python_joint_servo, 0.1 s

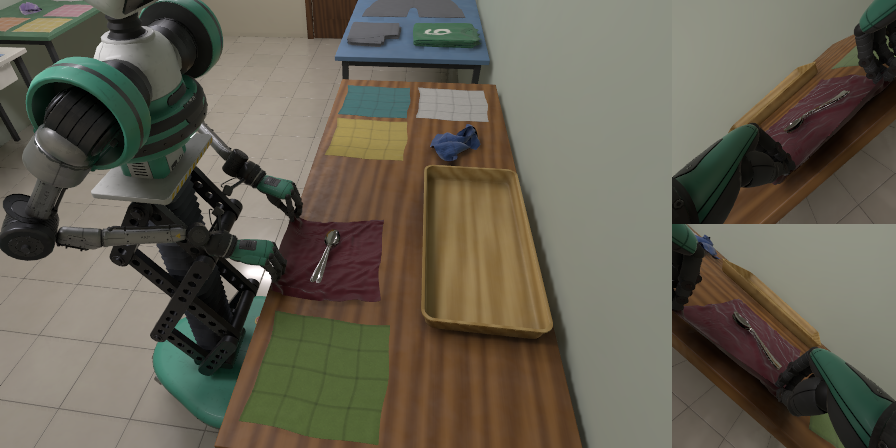R joints -44 14 -21 122 -37 -25 39, 269 -99 823, 32 6 -95, 93 17 32, 0, tips 14 46 123, 22 54 125, 4 54 125, -13 49 122, -28 51 109. L joints -40 29 -28 123 130 32 -117, 263 116 823, 33 -5 -94, -93 16 -34, 0, tips 11 -48 124, 22 -48 125, 2 -55 127, -13 -47 122, -28 -49 109. Torso joints 379. Base. Camera 575 -858 1680, -14 74 -66, 99 15 -3
right.servo_j([-0.760, 0.248, -0.369, 2.134, -0.651, -0.433, 0.678])
right.gripper.move(0.000)
right.move_thumb(0.014, 0.046, 0.123)
right.move_index(0.022, 0.054, 0.125)
right.move_middle(0.004, 0.054, 0.125)
right.move_ring(-0.013, 0.049, 0.122)
right.move_little(-0.028, 0.051, 0.109)
left.servo_j([-0.697, 0.502, -0.480, 2.144, 2.271, 0.550, -2.043])
left.gripper.move(0.000)
left.move_thumb(0.011, -0.048, 0.124)
left.move_index(0.022, -0.048, 0.125)
left.move_middle(0.002, -0.055, 0.127)
left.move_ring(-0.013, -0.047, 0.122)
left.move_little(-0.028, -0.049, 0.109)
torso.move(0.379)
base.move(0.000, 0.000, 0.000)

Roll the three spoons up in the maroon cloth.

right.servo_j([-0.763, 0.238, -0.359, 2.148, -0.671, -0.407, 0.682])
right.move_thumb(0.016, 0.055, 0.119)
right.move_index(0.021, 0.046, 0.122)
right.move_middle(0.004, 0.051, 0.123)
left.servo_j([-0.675, 0.516, -0.481, 2.162, 2.294, 0.564, -2.055])
left.move_thumb(0.019, -0.079, 0.108)
left.move_index(0.018, -0.031, 0.116)
left.move_middle(0.004, -0.041, 0.120)
